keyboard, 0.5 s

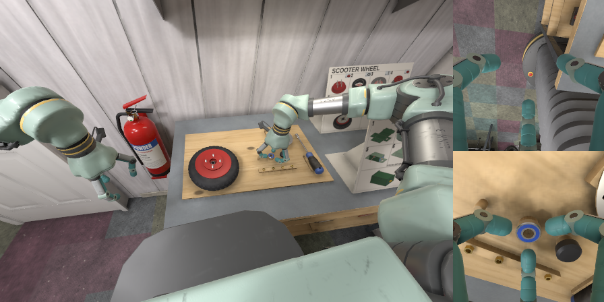R 195 533 424, 0 100 0, 99 0 13, 39, tips 0 -28 132, 24 14 132, -24 14 133. L -315 407 228, 0 100 1, 70 0 71, 70, tips 0 43 147, 37 -21 147, -37 -21 147. Base. Head -13 49. Camera 556, 0 76 65, 100 0 0

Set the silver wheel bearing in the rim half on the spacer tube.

R> x15 thumb 0 8 0 index -7 -4 0 middle 7 -5 0
